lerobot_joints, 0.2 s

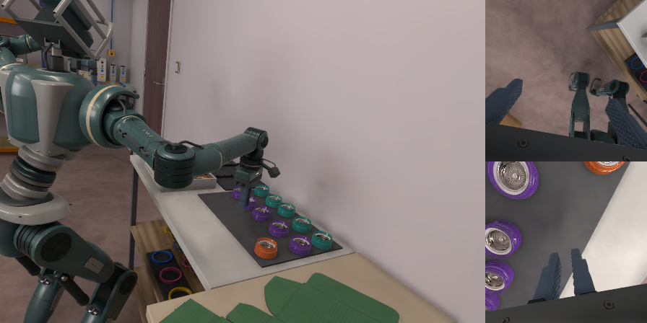R joints 105 116 -99 108 -95 97 -99, 228 -578 90, 0 0 -100, -100 -1 0, 15. L joints 140 64 -110 111 119 -107 47, 358 302 301, 0 0 -100, 0 -100 0, 110. Torso joints 316. Base. Camera -597 -900 499, 88 37 -30, 43 -89 15
{"right_j1.pos": 105.3, "right_j2.pos": 116.2, "right_j3.pos": -99.1, "right_j4.pos": 107.6, "right_j5.pos": -94.9, "right_j6.pos": 96.7, "right_j7.pos": -99.1, "right_grip.pos": 14, "left_j1.pos": 140.2, "left_j2.pos": 64.1, "left_j3.pos": -109.7, "left_j4.pos": 110.8, "left_j5.pos": 119.3, "left_j6.pos": -106.7, "left_j7.pos": 47.4, "left_grip.pos": 100, "t1.pos": 316.2, "forward.pos": 0.0, "left.pos": 0.0, "turn_left.pos": 0.0}

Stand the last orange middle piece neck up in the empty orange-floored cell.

{"right_j1.pos": 105.4, "right_j2.pos": 119.6, "right_j3.pos": -97.2, "right_j4.pos": 100.4, "right_j5.pos": -96.5, "right_j6.pos": 97.7, "right_j7.pos": -110.0, "right_grip.pos": 14, "left_j1.pos": 140.2, "left_j2.pos": 64.0, "left_j3.pos": -109.6, "left_j4.pos": 110.7, "left_j5.pos": 119.4, "left_j6.pos": -106.7, "left_j7.pos": 47.3, "left_grip.pos": 100, "t1.pos": 315.8, "forward.pos": 0.1, "left.pos": 0.1, "turn_left.pos": 0.0}
